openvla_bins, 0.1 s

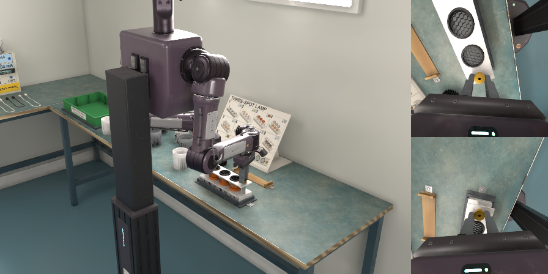R 161 175 1885, 0 92 40, -51 34 -79, 24. L 10 105 2047, 0 92 40, -95 12 -28, 24. Base. Camera 1018, 0 -92 -40

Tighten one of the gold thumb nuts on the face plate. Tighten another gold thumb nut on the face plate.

128 128 128 128 168 145 34 128 128 128 128 169 146 33 128 128 128
